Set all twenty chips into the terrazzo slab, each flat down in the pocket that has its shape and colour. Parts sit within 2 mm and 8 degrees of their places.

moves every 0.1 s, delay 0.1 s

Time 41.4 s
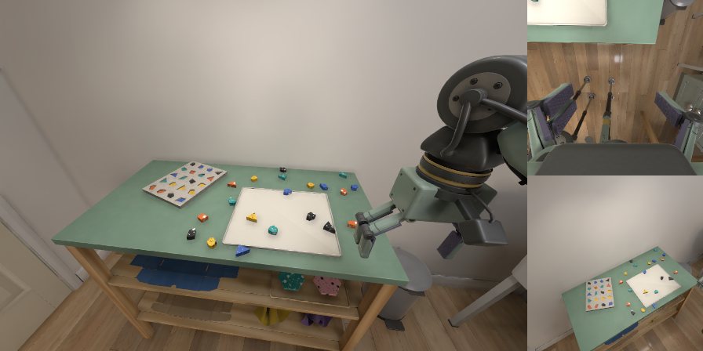C533 R561568297500600500599500489120e586545219

hold
B503502500
B511507500
B522514500
B532521500
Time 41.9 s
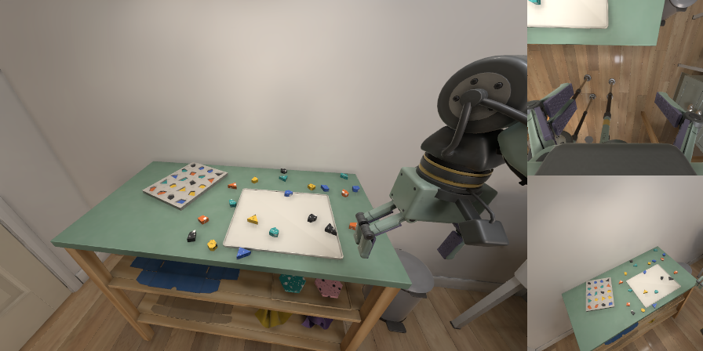C533 R561568297500600500599500489120e586546218

B541526500
B547530500
B552533500
B553534501
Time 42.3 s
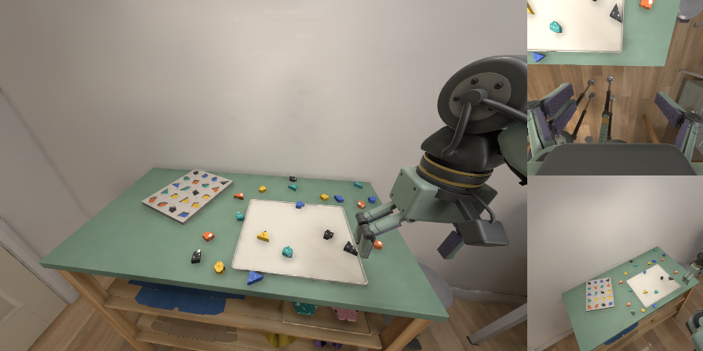C533 R561568297500600500599500489120e587545216

B554534501
B549531500
B544528500
B536524500
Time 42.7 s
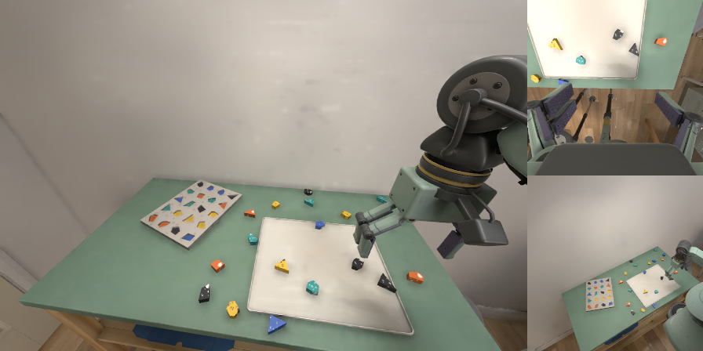C533 R561568297500600500599500489120e587545216

B528518500
B519512500
hold
hold
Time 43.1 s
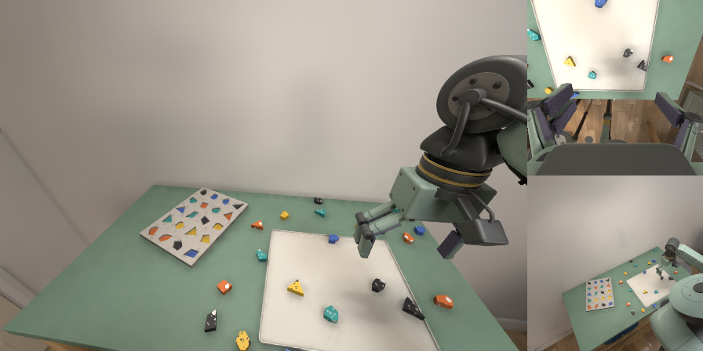C533 R561568296500600500599500489120e586545218

hold
hold
hold
hold
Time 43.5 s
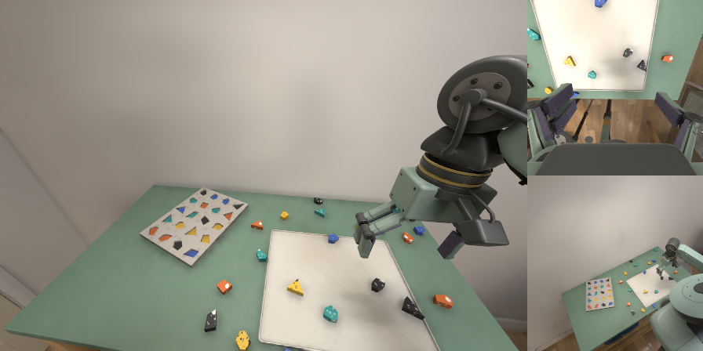C533 R561568297500600500599500489120e586545218

hold
R502504505500502500460
R504508511500505500460
R507516521500508500460
R510523530500511500460
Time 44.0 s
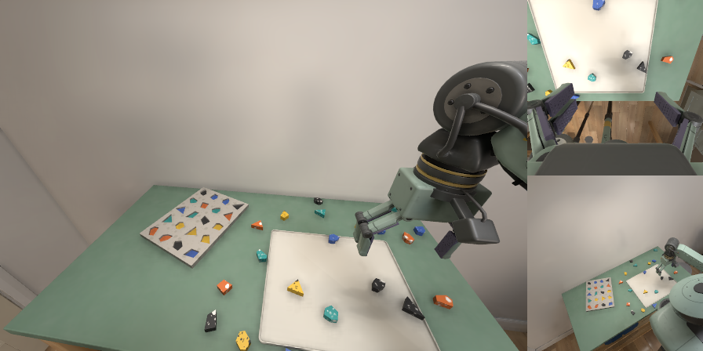C533 R562570299500600500599500485116e586545220

R513528536500513500460e504499522
R514532539501515500460
R514533540501515499460
R514533541501514499460
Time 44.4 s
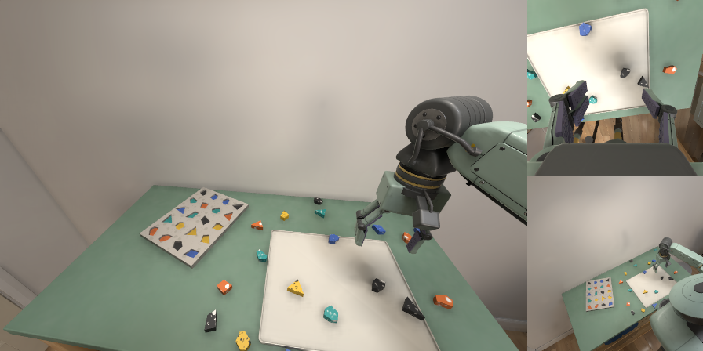C533 R568582314499600499594500466082e588546230

R515534542501514500500
R515533541501514500500
R515531541501515499500
R514526541501515499500
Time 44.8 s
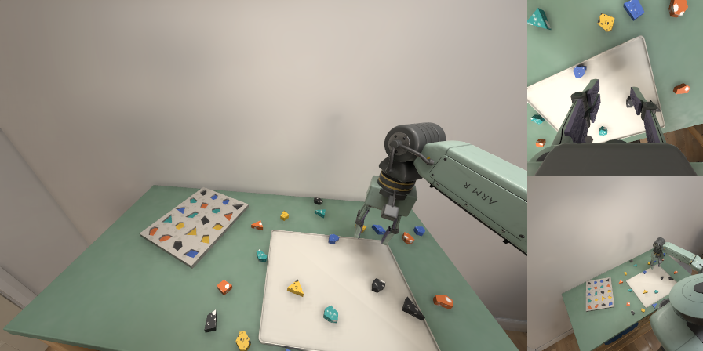C533 R574596331499600499585500447046e591550244

R514519539501514499500
R513514537501514499500
R511511530501512499500
R507509521501508500500
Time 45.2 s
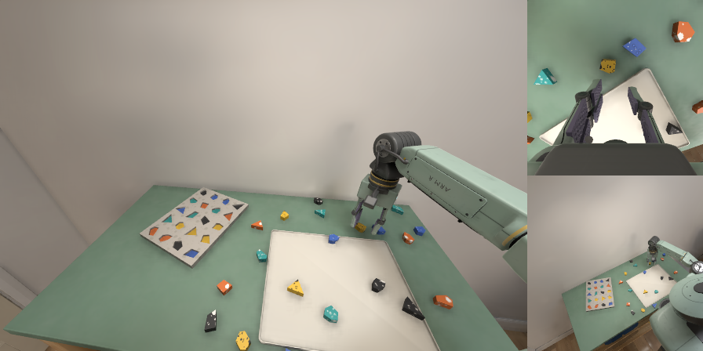C533 R580605348500600499571499430043e590553260

R504506512501505500500e498501507
R502504505e499499502
hold
hold
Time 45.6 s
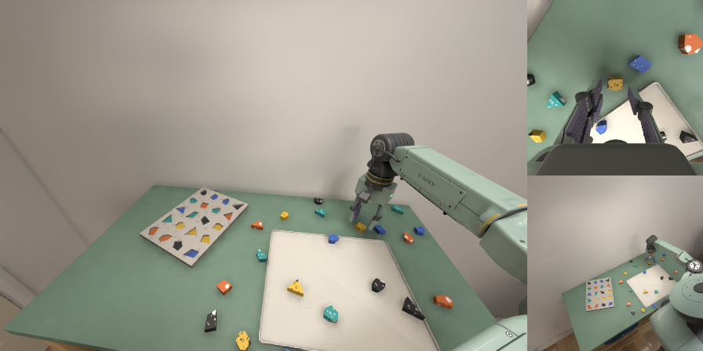C533 R582609354500600499565500424043e589554265

hold
hold
R500506500
R500512500
R500514501
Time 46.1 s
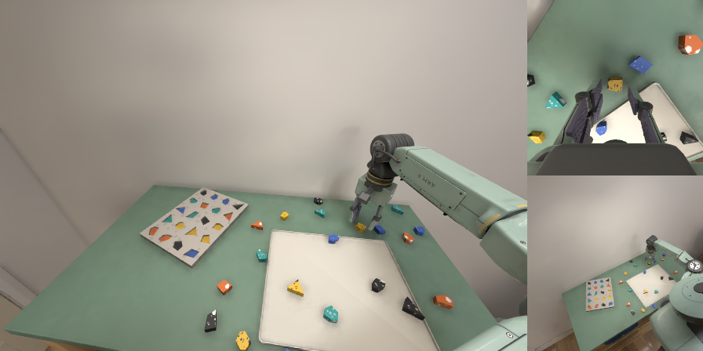C533 R582609354500600500565500424043e589555265

R499511501501500500477
R499508500
hold
hold
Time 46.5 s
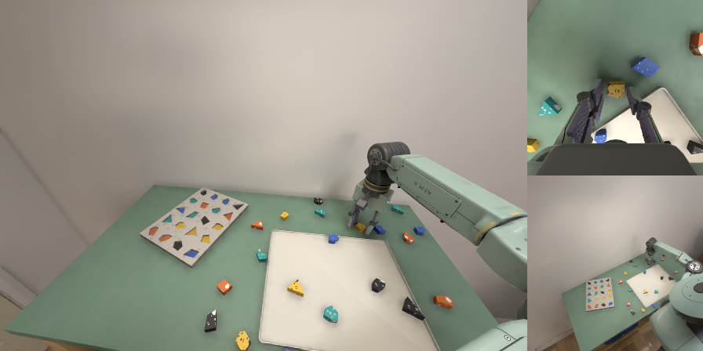C533 R582614355500600500565500424036e590557264

R500500500
hold
hold
R500490500
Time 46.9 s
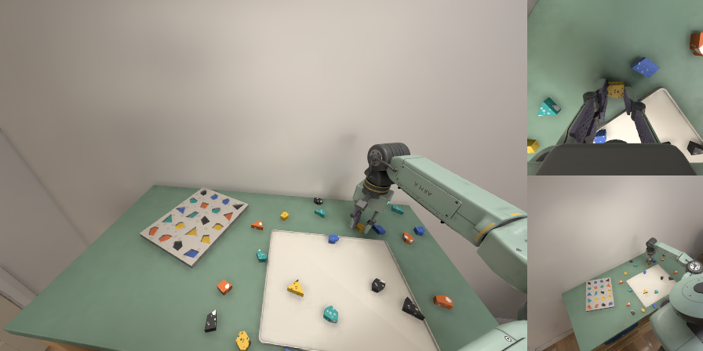C533 R582615354500600500565500424026e590557264

R500480500500501500504
R498477500499502500500
R494480500499504500500
R488485501500509500500
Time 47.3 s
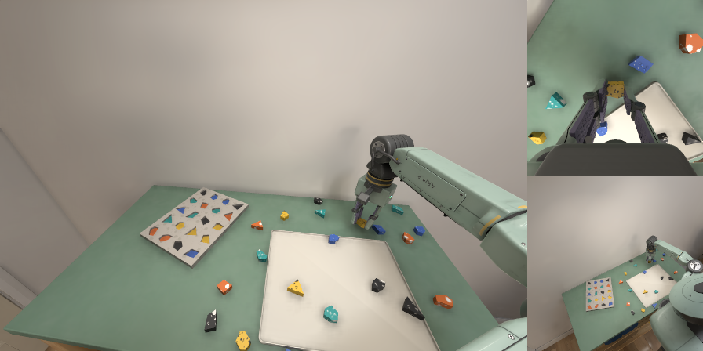C533 R582608354500600500564500423026e589554265

R482490500500514500500
R477496500500516500500
R473499500500518500500
R470500500500519500500
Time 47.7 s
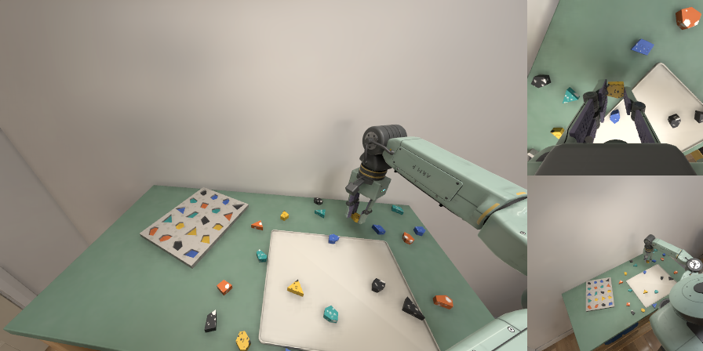C533 R574603355500600500549500413026e587550265

R471500500500519501500e499503507
R471500500500519501500e499505508
R472500501500519501500e497499507
R472499501500519500500e496497509
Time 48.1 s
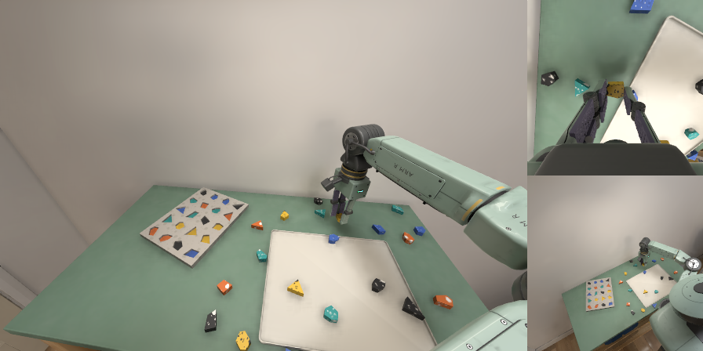C533 R561603355500600500522500403026e586549268

R471500500500519500500e498505511
R471501500500519500500e498505511
R471500500500519501500
R471499500500519501500
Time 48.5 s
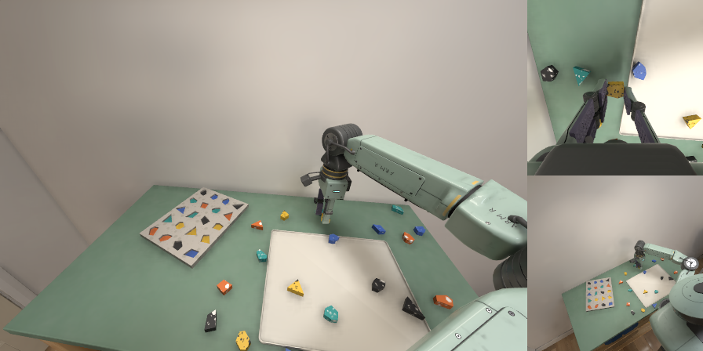C533 R549603355500600500494500400026e585550272

R471500500500519500500e494499512
R472500500500519500500e496506514
R472500501500519500500e494502514
R471500501500519501500
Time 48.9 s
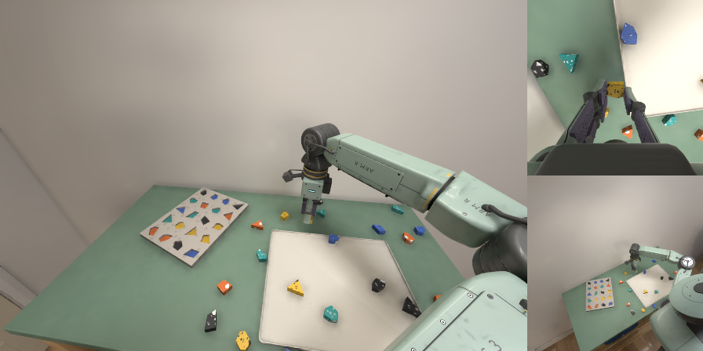C533 R537603355500600500466500406026e582549277

R471500500500519501500e492500514
R472500500500519500500e494506516
R472500500500519500500e492502516
R471500500500519500500
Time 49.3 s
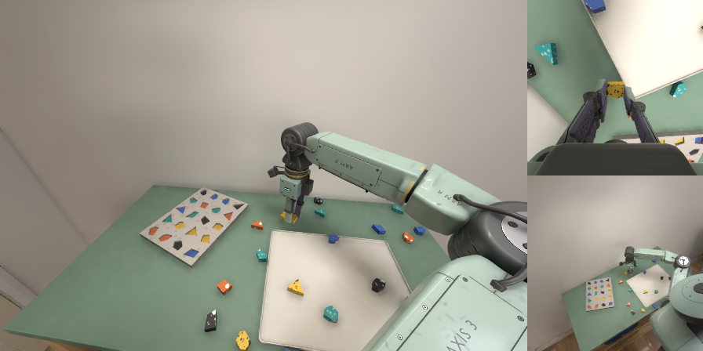C533 R524603355500600500440500420026e579549283

R472500500500518500500e489500516
R472500500500519501500e490507518
R472500501500519501500e489502516
R472500501500519500500e486494515
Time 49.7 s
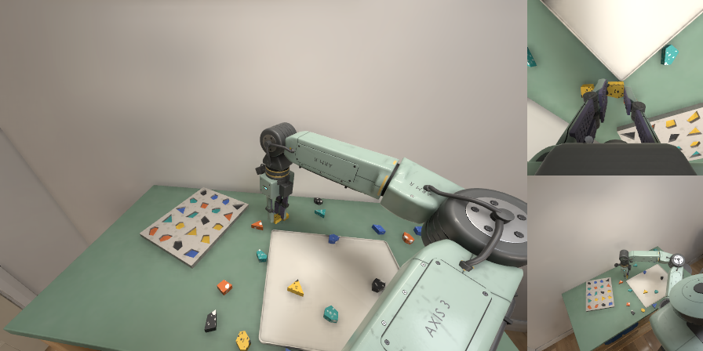C533 R511603355500600500420500441026e574549290

R471500500500519500500e486500517
R471500500500518500500e487506518
R472500500500519500500e486503517
R472500500500519500500
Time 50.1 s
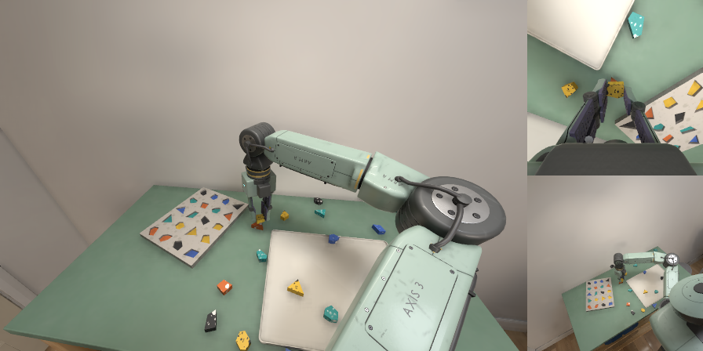C533 R499603355500600500406500466026e568549298

R471500500501519501500
R471500500501519501500e483504517
R472500500500519500500e483508518
R472500501500519500500e480500516
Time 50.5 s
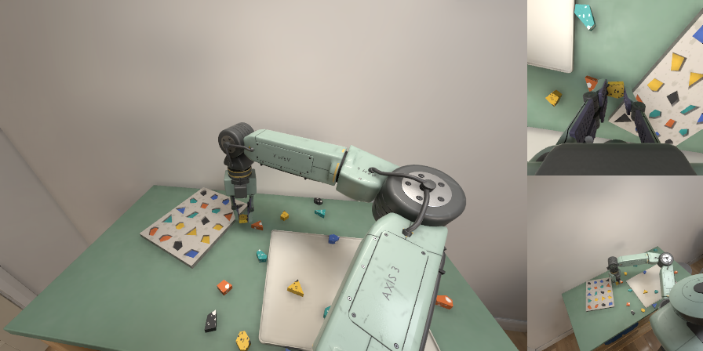C533 R486603355500600500400500494026e561549305

R471500501500519500500
R472503500500518500500e481499513
R474506500500518501500e483510515
R480510500500515501500e487512513
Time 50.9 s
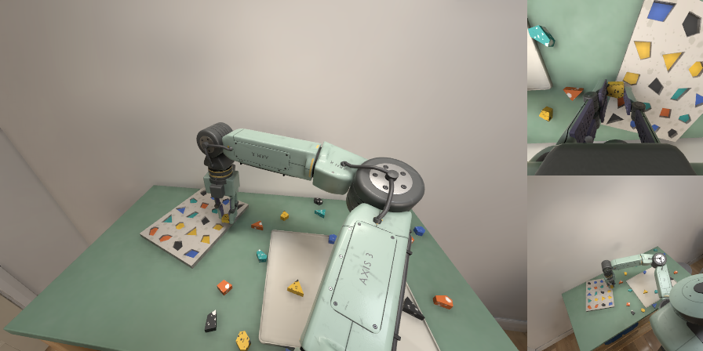C533 R474604355500600500403500522026e552549311

R486513500500511500500e491508509
R492511500501506500500
R497507500
R500503500
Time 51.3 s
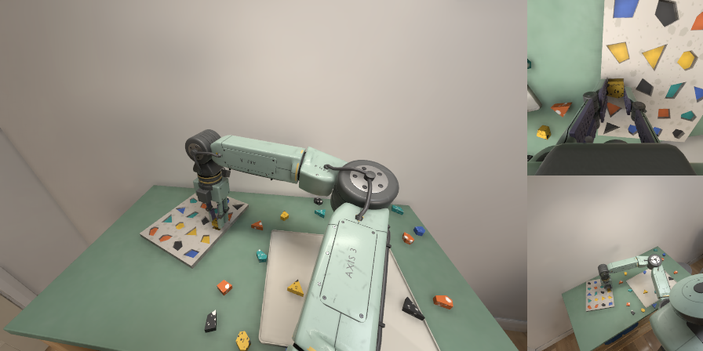C533 R467609355500600500408500539026e548552315

hold
hold
R500500500499501500500
hold
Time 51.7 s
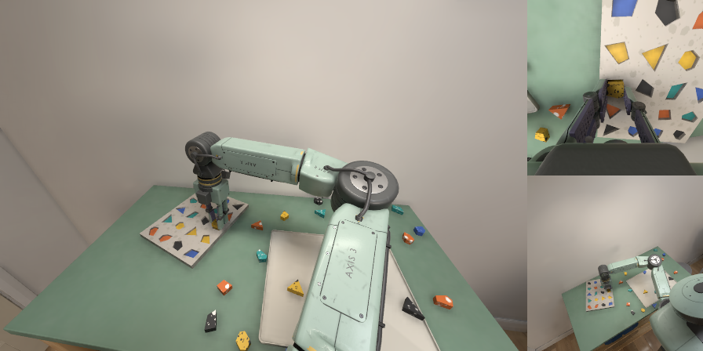C533 R467609355500600500408500539026e548553315

R500500500500500500500
hold
R501501500
R501503500
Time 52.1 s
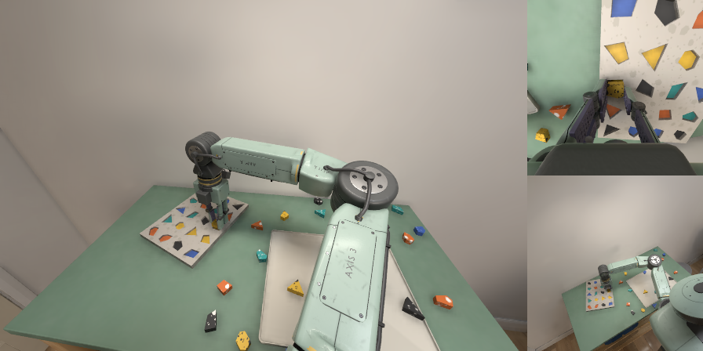C533 R467609355500600500408500539026e548553315

R501504500500501500500
R500505500
R500505500
R500504500
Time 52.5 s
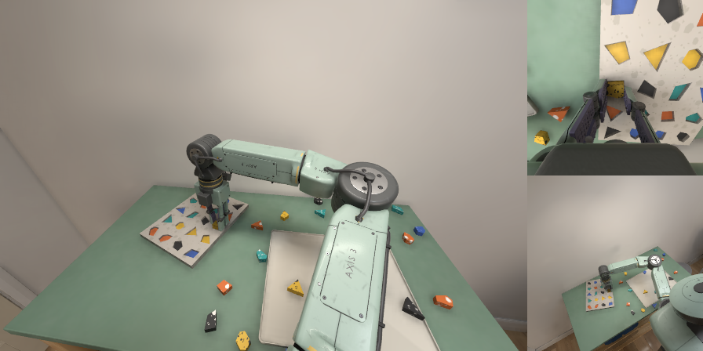C533 R467611355500600500408500540026e548553315

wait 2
R500500500
hold
R500500500500500500515
R500500500500500500507
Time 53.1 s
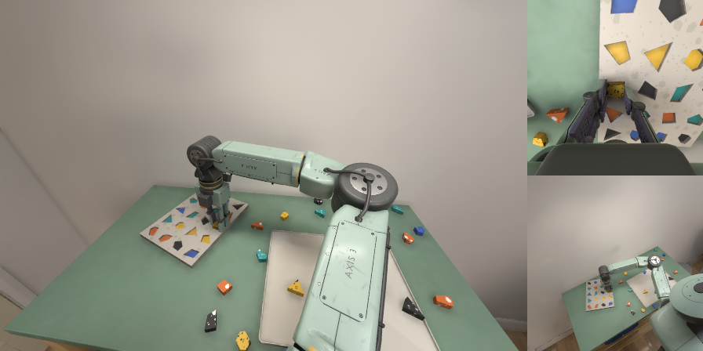C533 R467612355500600500408500540026e549554315

hold
hold
hold
hold
R500494500
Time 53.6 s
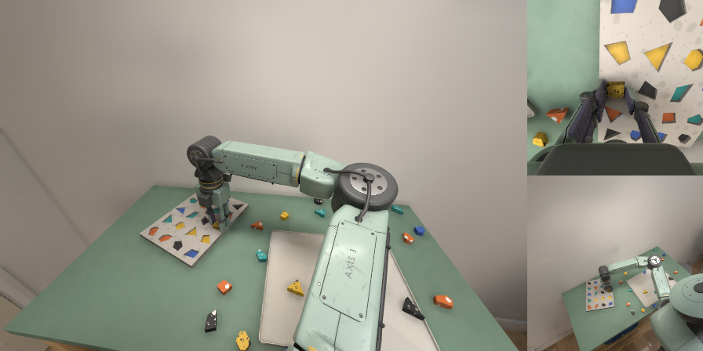C533 R467612355500600500408500540033e549554315

R500488500
R504486499500501500500
R510488499500503500505
R523491497500507500500
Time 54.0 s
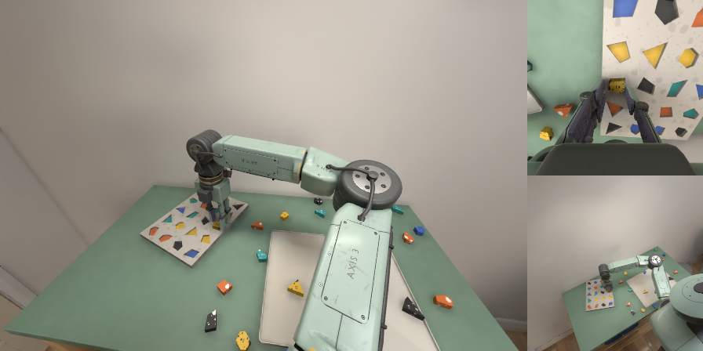C533 R469607355500600500409500541034e549552315

R536494495500511500500
R546497494500513500500
R553499493500515500500
R555500492499515500500e536503467
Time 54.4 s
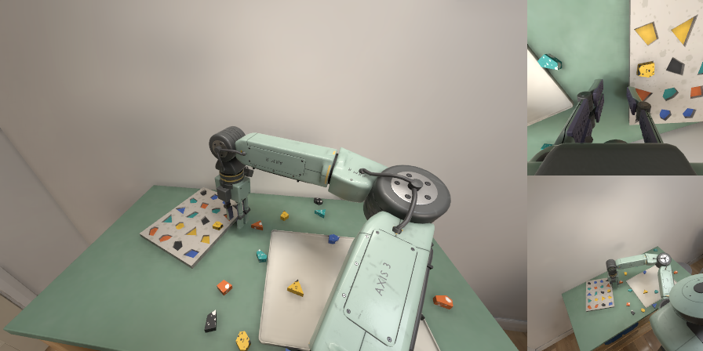C533 R485605353500600501417499556038e560549306

R557500492499515500500
R555500492499515499500
R555500492499515499500
R554500492500515500500
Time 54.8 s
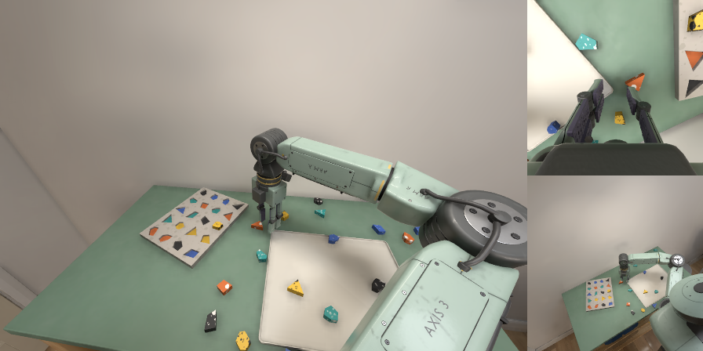C533 R510605349500600500433500574038e575550290

R555501493500515500500
R555500493499515499500e518505466
R555500493499515499500
R554502492500515499500
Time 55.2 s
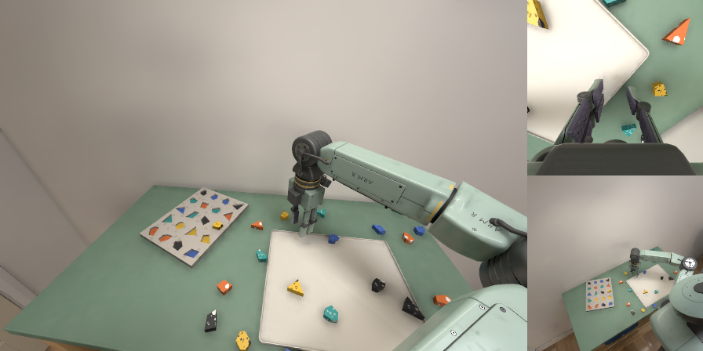C533 R534605346500600500451500587038e585551274

R550504492500514499500
R541507494500512500500
R528508497500508500500
R515507499500505499500
